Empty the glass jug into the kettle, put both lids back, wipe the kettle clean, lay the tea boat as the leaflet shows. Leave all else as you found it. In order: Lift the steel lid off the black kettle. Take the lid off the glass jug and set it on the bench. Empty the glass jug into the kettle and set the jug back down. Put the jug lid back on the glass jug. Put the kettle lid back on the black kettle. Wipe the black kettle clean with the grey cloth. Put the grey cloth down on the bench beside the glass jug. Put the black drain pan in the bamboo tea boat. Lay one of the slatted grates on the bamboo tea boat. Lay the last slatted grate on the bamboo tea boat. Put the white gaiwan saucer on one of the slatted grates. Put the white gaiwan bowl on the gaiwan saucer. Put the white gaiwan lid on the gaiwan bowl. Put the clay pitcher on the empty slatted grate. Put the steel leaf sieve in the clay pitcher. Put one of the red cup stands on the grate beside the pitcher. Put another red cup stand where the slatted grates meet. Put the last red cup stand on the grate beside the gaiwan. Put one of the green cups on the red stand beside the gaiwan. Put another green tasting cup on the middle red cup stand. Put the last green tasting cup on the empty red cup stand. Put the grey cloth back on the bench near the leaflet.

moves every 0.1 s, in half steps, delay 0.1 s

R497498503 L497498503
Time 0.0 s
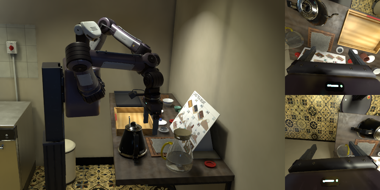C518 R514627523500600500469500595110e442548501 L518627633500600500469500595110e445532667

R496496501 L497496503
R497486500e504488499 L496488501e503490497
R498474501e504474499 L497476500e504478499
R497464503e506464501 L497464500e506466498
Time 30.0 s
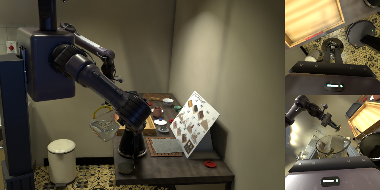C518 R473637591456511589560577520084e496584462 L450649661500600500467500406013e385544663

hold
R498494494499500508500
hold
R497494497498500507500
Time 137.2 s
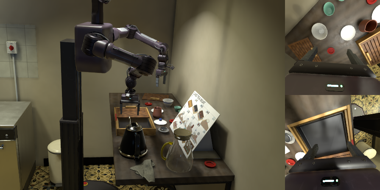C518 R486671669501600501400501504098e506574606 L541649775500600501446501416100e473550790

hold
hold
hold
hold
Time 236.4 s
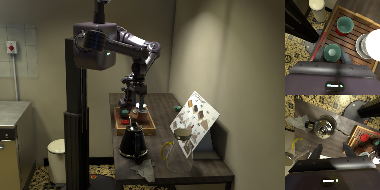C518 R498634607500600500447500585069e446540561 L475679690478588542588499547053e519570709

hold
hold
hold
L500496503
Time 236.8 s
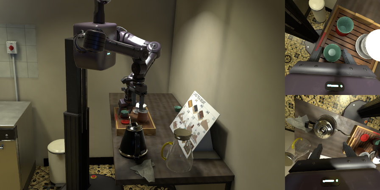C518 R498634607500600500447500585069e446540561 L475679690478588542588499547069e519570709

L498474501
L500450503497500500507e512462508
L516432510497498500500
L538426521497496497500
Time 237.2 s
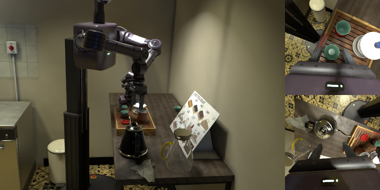C518 R498634607500600500447500585069e446540561 L476671690478589541588500548069e520565710

L570450533495494494500
L599480546494490492500
L612494554492488491500
L613494555492488491500e507462579
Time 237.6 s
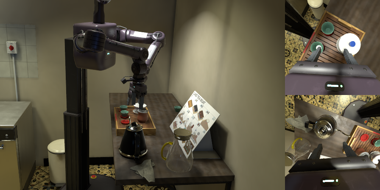C518 R498634607500600500447500585069e446540561 L493662698480591536585497553076e526554725

L609496559494488489500e502466573
L606500559493488488500e498472571
L604502560491488489500e494494582
L605504564491488489500e490508583
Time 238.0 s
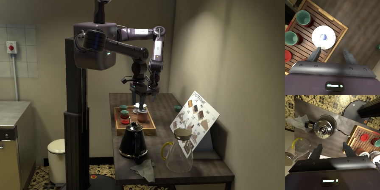C518 R498634607500600500447500585069e446540561 L518662710484594529579494561076e527547742

L603510571490488490500e485516584
L602512572488486489500e482520576
L596514575490486488500e480526567
L590518577490486490500e480528552
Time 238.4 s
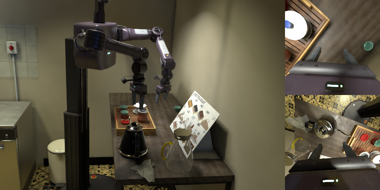C518 R498634607500600500447500585069e446540561 L541664725489597520572494569076e523549761

L588520578488484489500e479532548
L586524582488484489500
L577532587487484490500
L573534588487484490500
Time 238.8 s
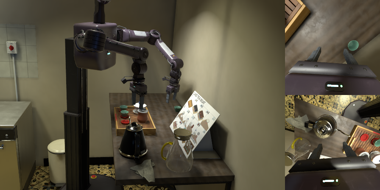C518 R498634607500600500447500585069e446540561 L561670743494599510563496578076e518556773

L568538591487484490500
L560536585488484492500
L534522552492490493500
L508506514
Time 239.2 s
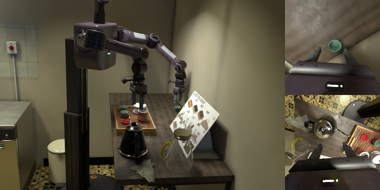C518 R498634607500600500447500585069e446540561 L576678762499600500553500585076e517562775

L497498497
hold
L497500497
L497524497
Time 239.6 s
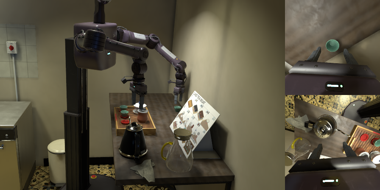C518 R498634607500600500447500585069e446540561 L576678762500600500553500585076e516563775

L500548497503500500500
L499554498
L497544497
L496530498
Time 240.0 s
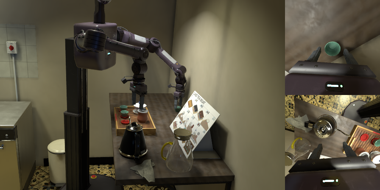C518 R498634607500600500447500585069e446540561 L577688762500600501553499585076e518570770

L497520500499500498471
L496508501
hold
hold
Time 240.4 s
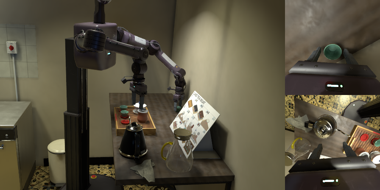C518 R498634607500600500447500585069e446540561 L577692762500600500553500585076e518574767

hold
hold
hold
hold
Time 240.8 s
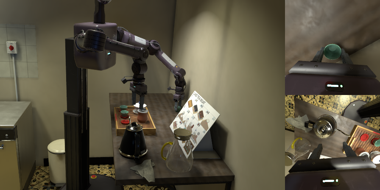C518 R498634607500600500447500585069e446540561 L577692762500600500553500585054e518574767

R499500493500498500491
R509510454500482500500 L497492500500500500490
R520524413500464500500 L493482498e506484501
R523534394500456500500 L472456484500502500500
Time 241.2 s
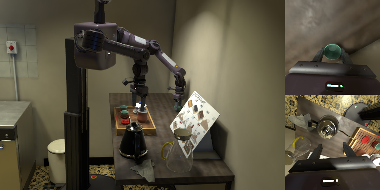C518 R500635601500600500439500579069e444541561 L577691762500600500553500585054e518573767

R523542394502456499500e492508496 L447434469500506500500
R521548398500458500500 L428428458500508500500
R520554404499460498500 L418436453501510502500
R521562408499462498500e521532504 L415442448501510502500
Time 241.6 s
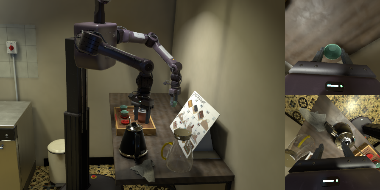C518 R506645577499600501417499555060e441543559 L565678755501600501557499582054e514561780

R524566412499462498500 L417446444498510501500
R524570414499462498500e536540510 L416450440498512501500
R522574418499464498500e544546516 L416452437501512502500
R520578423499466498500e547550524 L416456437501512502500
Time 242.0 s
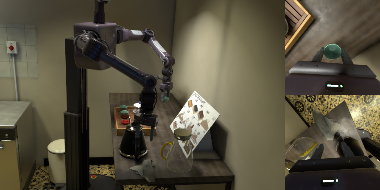C518 R511660558499600500404499530060e446550560 L546667742501600500564499577055e507555789

R518574429500470497500e551558526 L416462434498512501500
R510546458500482497500e533542519 L416466431498512501500
R504514489499494498500e514518512 L418470427501512502500
L417476423500512500500
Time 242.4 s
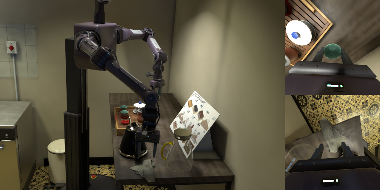C518 R514673545500600501401500512060e454560564 L529658727501600500570499571054e507553789

L419482421498512501500e545498444
L421488420498512501500e548500426
L425494416500512500500e555506412
L427500415500512500500e550516399
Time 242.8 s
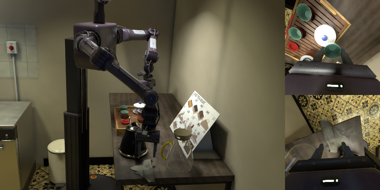C518 R514673545500600500401500512060e454561565 L511655709501600500577499564054e516553777

L427504412498512501500e542520389
L429510411498512501500e533526381
L434514412500512500500e521530373
L437520412500512500500e509534377
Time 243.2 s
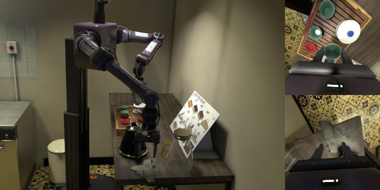C518 R514673545500600500401500512060e455561565 L496657689500600500582499557054e525557752

L439526411498512501500e496536383
L443532413498512501500e485536389
L449538420498512501500
L466554448
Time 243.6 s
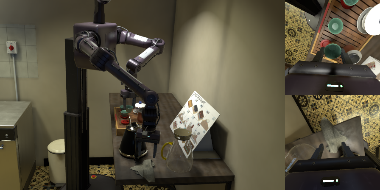C518 R514673545500600500401500512060e454561564 L483663669500600501587500549054e525565725

L485564478499502498500
L496542495
L500512503
hold
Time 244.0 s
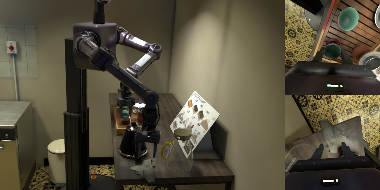C518 R514673545500600500401500512060e454561564 L480674664500600500588500547054e521573716

hold
hold
hold
hold
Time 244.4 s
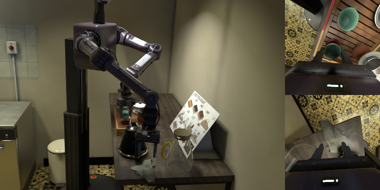C518 R514673545500600500401500512060e454561564 L480674664500600500588500547054e521573716

L501500504
hold
hold
hold
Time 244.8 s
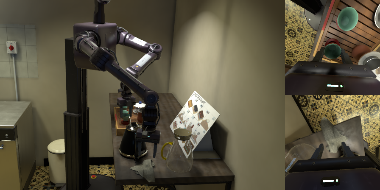C518 R514673545500600500401500512060e454561564 L480674664500600500588500547054e521573717

R497530505500500500506 L497514503
R498560510 L497528503
R498568510 L498526504
R499560506 L500514503
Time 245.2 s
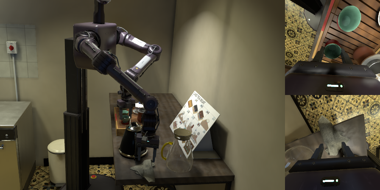C518 R514682546500600500401500512060e457565566 L480678664500600500588500547054e520575716

R498554504 L500506503
R498546504
R498530504
R498516504
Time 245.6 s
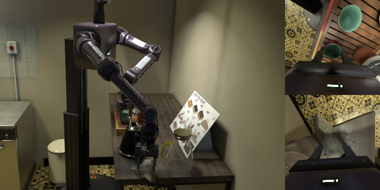C518 R514694547500600500401499512067e461575572 L480678664501600500588499547054e520576716

R498510501
R498508501
hold
hold
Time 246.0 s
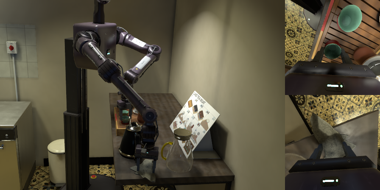C518 R514696547500600500401500512066e462577574 L480678664501600500588499547054e520576716

R497504503500500500490 L500506503501500502515
R497502503500500500490
R497502503500500500490
hold
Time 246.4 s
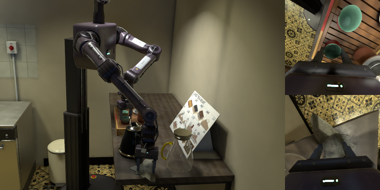C518 R514696547500600500401500512066e462577574 L480678664500600501588500547061e520576716

R497504503500500500490
R495502504500500500490
R495502504500500500490
R497504503500500500490
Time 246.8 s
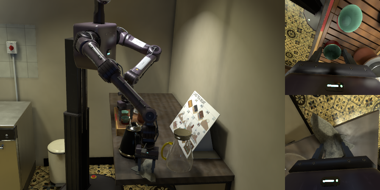C518 R514696546500600500401500512057e462577574 L480679664500600501588500547069e520576716

hold
R495504504500500500490 L498500501
R495504504500500500490
R495502504500500500490
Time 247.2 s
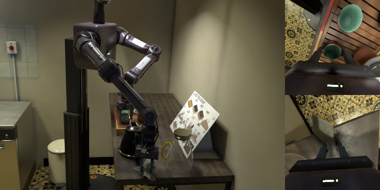C518 R514696546501600500401501512037e462577574 L480679664500600501588500547069e520576716

R495504504500500500490
R495504504500500500490
hold
hold
